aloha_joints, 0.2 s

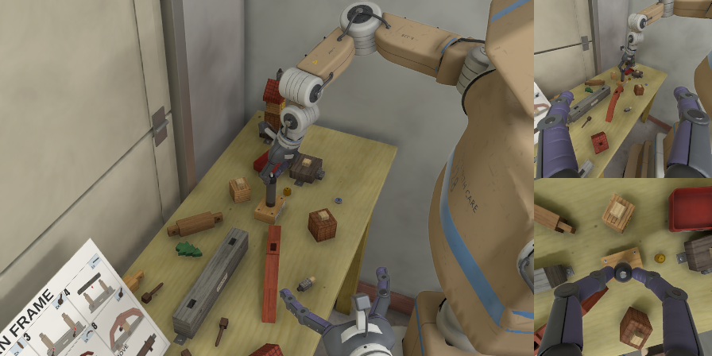R joints 93 42 -116 98 -67 -19 -88, 440 -369 128, 25 -19 -95, -61 -79 0, 20, tips 0 -19 146, 0 18 146. L joints 1 63 11 135 -48 26 168, 312 178 388, 25 -94 -22, -95 -28 12, 126, tips 0 75 146, 0 -74 147. Torso joints 592. Base. Camera 385 702 1035, 5 -76 -65, -100 -9 3
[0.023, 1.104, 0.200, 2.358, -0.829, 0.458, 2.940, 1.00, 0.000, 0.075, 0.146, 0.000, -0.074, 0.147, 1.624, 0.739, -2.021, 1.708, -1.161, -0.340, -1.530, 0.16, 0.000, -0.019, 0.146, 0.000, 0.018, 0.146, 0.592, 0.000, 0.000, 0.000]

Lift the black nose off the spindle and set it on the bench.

[0.022, 1.104, 0.200, 2.358, -0.829, 0.458, 2.940, 1.00, 0.000, 0.075, 0.146, 0.000, -0.074, 0.147, 1.654, 0.749, -2.010, 1.731, -1.194, -0.323, -1.517, 0.04, 0.000, -0.007, 0.141, 0.000, 0.001, 0.139, 0.592, 0.000, 0.000, 0.000]
